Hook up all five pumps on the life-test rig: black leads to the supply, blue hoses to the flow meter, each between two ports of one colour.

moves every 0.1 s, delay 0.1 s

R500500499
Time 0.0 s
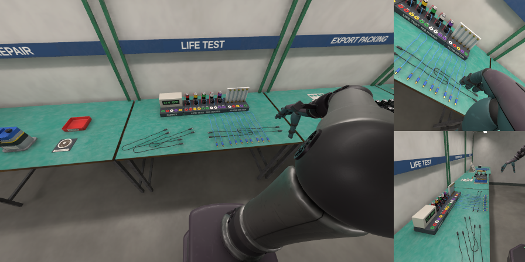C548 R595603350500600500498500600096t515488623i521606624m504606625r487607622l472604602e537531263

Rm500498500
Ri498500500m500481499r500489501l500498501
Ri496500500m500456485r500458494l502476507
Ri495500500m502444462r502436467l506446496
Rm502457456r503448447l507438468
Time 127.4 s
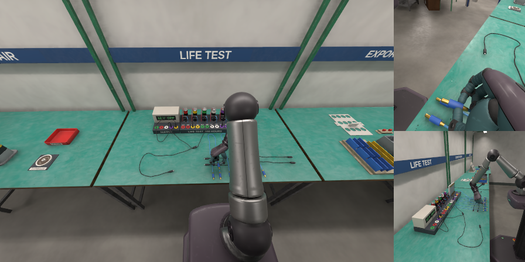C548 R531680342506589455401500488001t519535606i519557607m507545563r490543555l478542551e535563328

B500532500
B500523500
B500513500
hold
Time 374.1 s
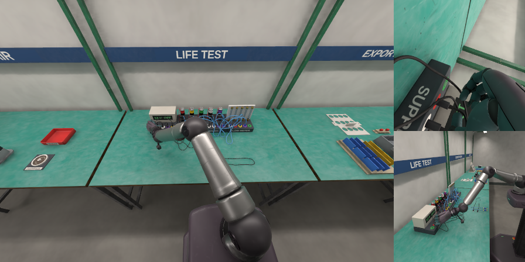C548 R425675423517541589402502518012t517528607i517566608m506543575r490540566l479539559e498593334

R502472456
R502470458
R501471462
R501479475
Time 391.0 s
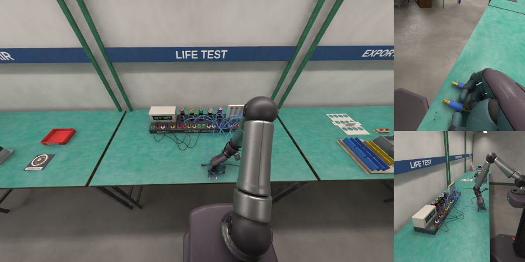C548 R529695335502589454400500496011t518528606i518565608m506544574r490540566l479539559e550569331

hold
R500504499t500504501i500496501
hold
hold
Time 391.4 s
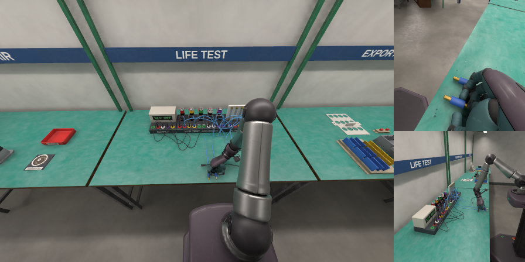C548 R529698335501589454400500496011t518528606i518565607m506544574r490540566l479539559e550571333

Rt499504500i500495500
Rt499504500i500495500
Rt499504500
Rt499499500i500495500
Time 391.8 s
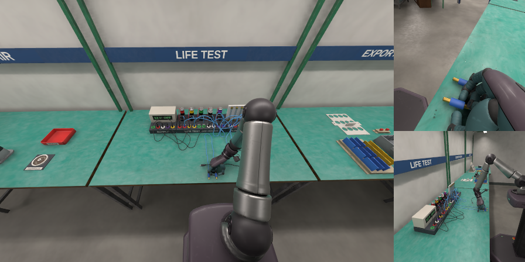C548 R529698335501589454400499496009t519530606i518563608m506544574r490540566l479539559e550571333

Ri500495500
Ri500495500
Rt499504499i500497499
Rt500513495i502490494m500500497r500500498l500500498
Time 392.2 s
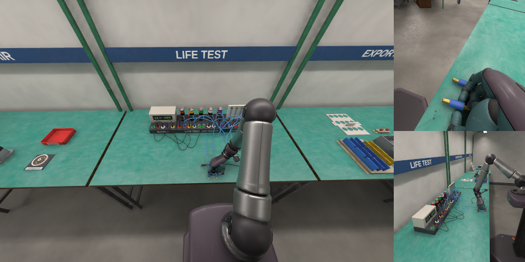C548 R529698335501589454400499496009t519529606i518561608m506544574r490540566l479539559e550571333

Rt501520491i503483490r500500497l501500497
Rt501520490i503483490m500500497
Rm501500497r500500497l501501497
Rt501518491i503484491m501500497r500500497
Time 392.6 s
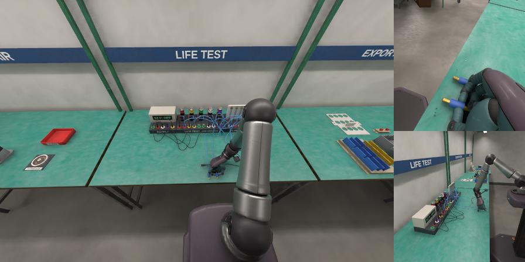C548 R529698335502589454400500496001t519534604i519557605m506544571r490540563l479539557e550572333

Rt501518490i503483490m500500497l500500498
Rt501519490m500500497r500500497l500500498
hold
R500502499m500500497r500501497l500501498
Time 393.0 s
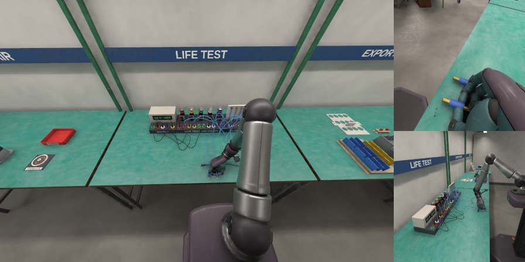C548 R529698335501589454400500496000t519535605i519557606m506544567r490540560l479540554e550572333

R500496499
R500489499m500500497l500501498
R500477498t501518489m500501498r499501499
R500466498t501514491i503485491m500501498r499501498l500501499
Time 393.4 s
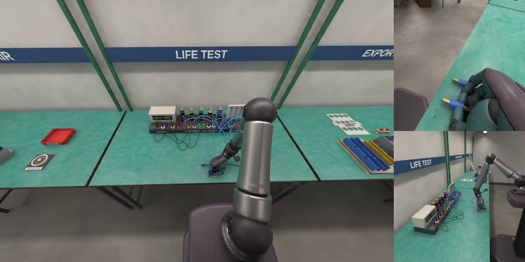C548 R529696335502589454400500496000t519536606i519558607m506544564r490541557l478541552e550570332

R500456499t500510494i502489494m500501498l500501499e495468476
R500453499t500507496i502492496r500501498e495467473
R500465499r500502499
hold
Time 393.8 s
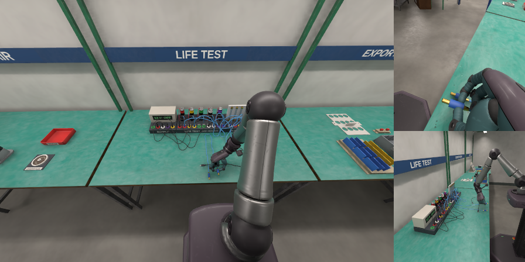C548 R529681335502589455400500496001t519535606i520557607m506545562r490542555l478542550e548560324

hold
hold
hold
R499491507508502500500
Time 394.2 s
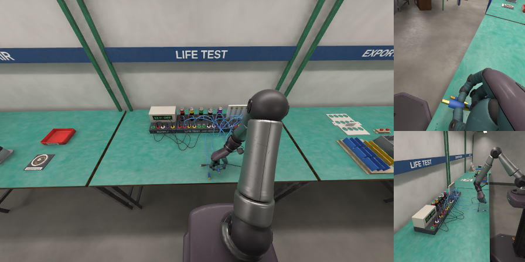C548 R529679334502589454400500496001t519535606i520557607m506545562r490543555l478542550e547557322

R498483515515503501500
R496478522521504502500
R495479525522504502500
R494481528522504501500
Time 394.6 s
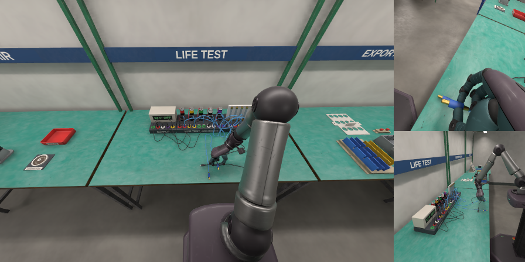C548 R528674341499596470400499500001t519535606i520557607m506545562r490543555l478542550e547552316

R493484531522504501500
R492486533522504501500
R492488536522504501500
R491490538522504501500e507495491
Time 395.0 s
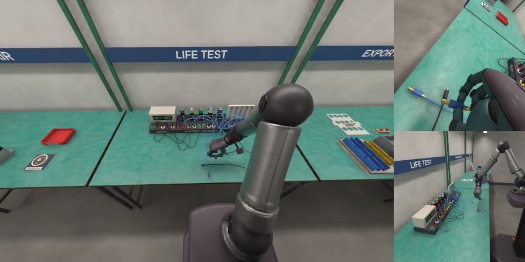C548 R526669353498600496400498504001t519535606i520557607m506545562r490543555l478542550e548546308

R492492540522504501500t501509496i500491495m500500501e510498495
R491495541523504500500
R491496543523504500500t502511494i501489493
R491498544522504500500t502513493i503488493
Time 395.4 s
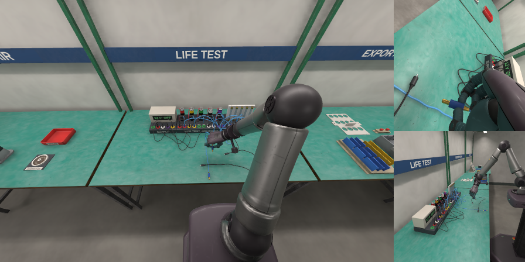C548 R523666369498597523400496508001t519535606i519557607m506545562r490543555l478542550e550545306

R491499546522504500500t502515491i503486491
R491501547523503499500t502517490i504484490
R491503547523504499500t502519488i504483488e526521518
R491505547523504499500
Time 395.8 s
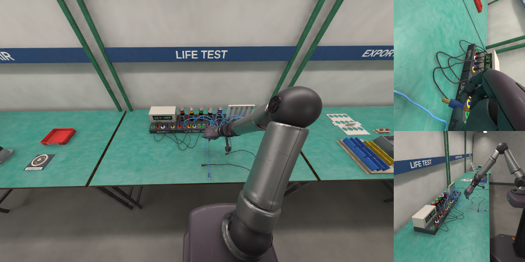C548 R520666386501588548401495511001t519535606i519557607m506545563r490543555l478542550e555549310

R492506548522504499500t502520488i504481488
R492507548522504499500
R493508549522504498500
R493509549523504498500
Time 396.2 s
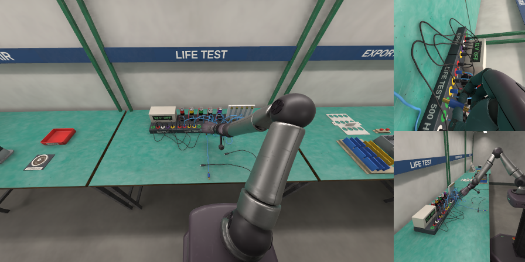C548 R517668404505573569401493514000t520536606i519557608m506545563r490543555l478542550e562558317

R494511550523504498500
R495511549523504498500i505481486
R496511546522504498500
R497510539516503498500
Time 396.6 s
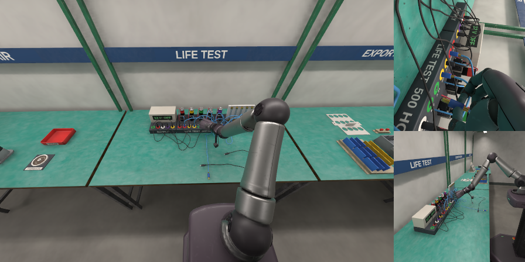C548 R515671422510552585402492517000t520536606i518557608m506545563r490543555l478542550e558569328

R498508531
R499505519504500499500
Rt501516491i504484489
R500500501t501512494i503488492m500501499
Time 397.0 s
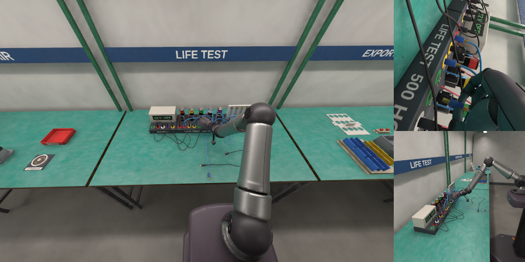C548 R515674432513543590402492518000t520536606i518557608m506545563r490543555l478542550e554578335

Rt500509496i502490494
hold
hold
hold
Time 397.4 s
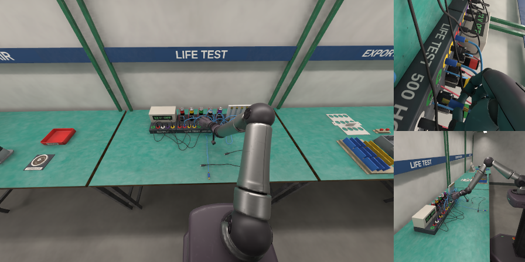C548 R515674433513542590402492518001t519535606i518557608m506546562r490543555l478542550e554578336

R501505496502500499500
R501510494504500497500
R500513494505500496500
R500510496504500496500
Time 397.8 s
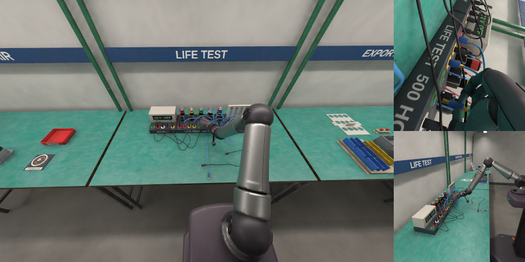C548 R515675432513540591402493517001t519535606i518557608m506546562r490543555l478542550e553579336

R501508498
R500505499501500499500
R500504499
R500503499
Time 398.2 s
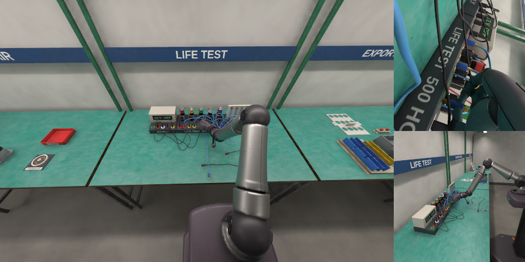C548 R515678431514537592402496517001t519535606i518557608m506546562r490543555l478542550e552582338

R500503499t500510495i502490495m500499501
R500503499
Rt500512493i502488493
Rt501514492i503486492
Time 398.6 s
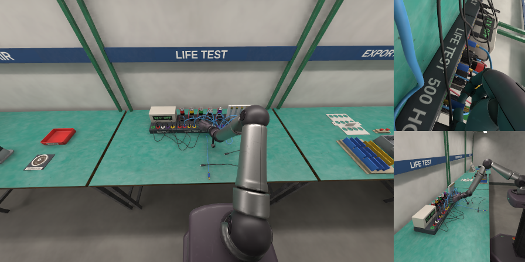C548 R515679431514536592402496517001t518535606i519557608m506545562r490543555l478542550e552582338

Rt502516491i502484490
Rt503518489i498482487
Rt504518490
Rt504518489i504482487
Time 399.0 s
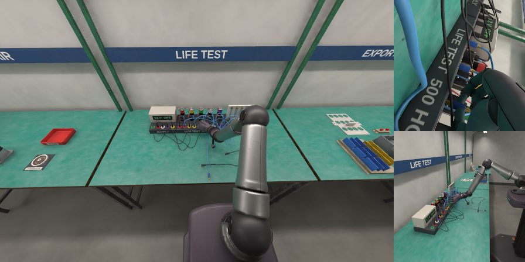C548 R515680431515537592402496517000t516536606i518557609m506545563r490543555l478542550e552583338

R501501500t503514493i503486491
R501504499t503513493
R502507499t503515492i503485490
R503510499t504518490i504483488
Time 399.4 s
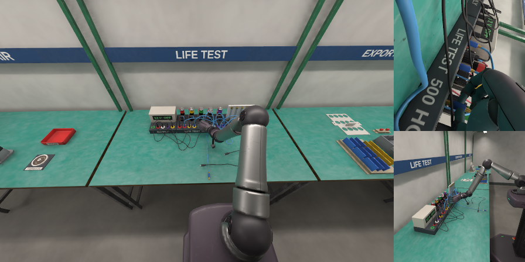C548 R515680431514536592402496517000t516536606i518557609m506545563r490543555l478542550e552583339

R504512499t505520488i505480486
R505513500t505522485i505478483
R506512500t506525483i506476481
R509512499t507527481i507474478
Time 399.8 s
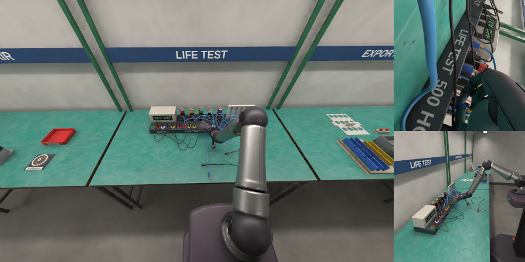C548 R515682432514536592402495517000t514536605i518557609m506545563r490543555l478542550e552585340

R510513496
R508513493
R504512493
R500511495
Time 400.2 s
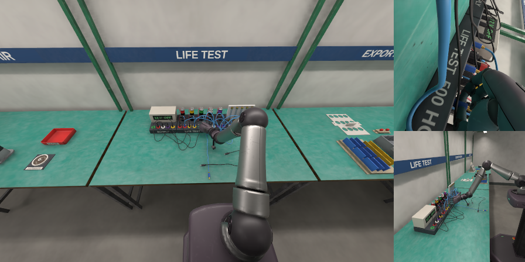C548 R516683431514536592402494517000t514539605i518560609m506545563r490543555l478542550e553586340

R499511499
R503511502
R507511503
R510511500
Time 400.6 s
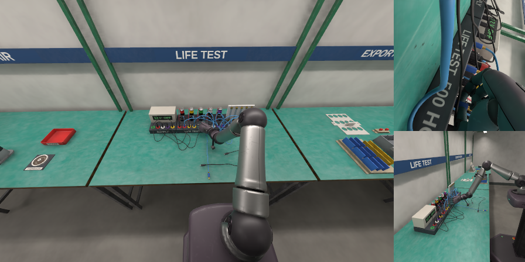C548 R515683432514536592402495517000t513539605i518560609m506545563r490543555l478542550e552587341

R509508497
R503503496
R498499496t508522483i507472480r500500501l500500501
R497498496t506512491i504481488m500499504r500500503l501498502
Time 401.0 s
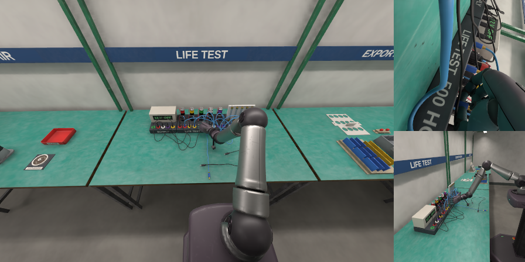C548 R516683431514536592402495517000t514540605i518560609m506545563r490543555l478542550e553586340

R498498496t504498499i501497497m500499509r500499506l500499504
Rt503490502i500506499m500501508r500497509l501498508
Rt503489503i499507499m500500506
Rt502489502i499508500r500498503
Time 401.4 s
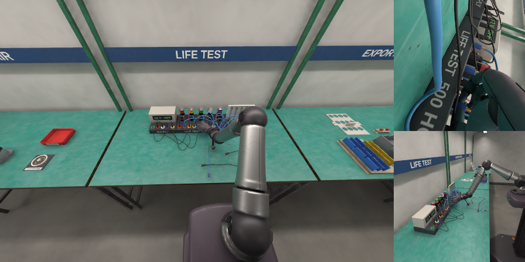C548 R515683430515537592402496517005t517534606i518561607m506545571r490541563l478540556e551585339

Rt500495499i499503500m500499503r500500502
Rt500500498r500500501
R500499500t499502499i500499500
R500498500i500499500e503501500
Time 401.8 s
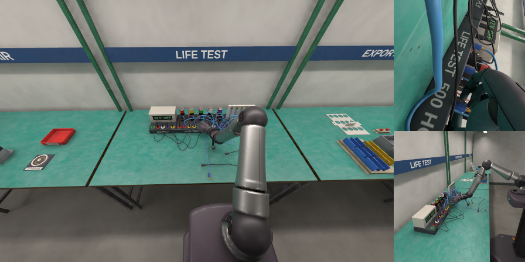C548 R515683430515537592402496517013t518527606i517567608m506544574r490540566l479539559e552585339

R499495501e503499499
R499490501
R499487501
R499487500
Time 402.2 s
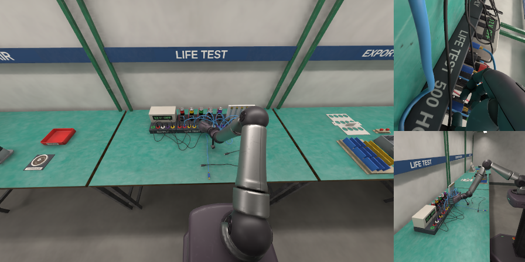C548 R515681431515537592402496517012t517528606i517566608m506544574r490540566l479539559e552584339

R500491500
R500495499
hold
hold
